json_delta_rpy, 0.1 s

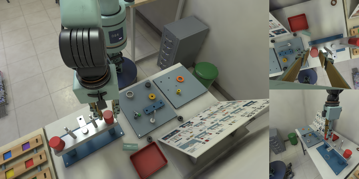R 840 -370 190, 0 0 -100, -37 -93 0, 47. Base. Camera 1126 -412 764, -48 28 -83, 51 86 0

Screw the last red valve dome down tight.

{"arm": {"position": {"x": -0.1, "y": 0.0, "z": 0.3}, "rotation": {"roll": 0.0, "pitch": 0.0, "yaw": 8.8}}}
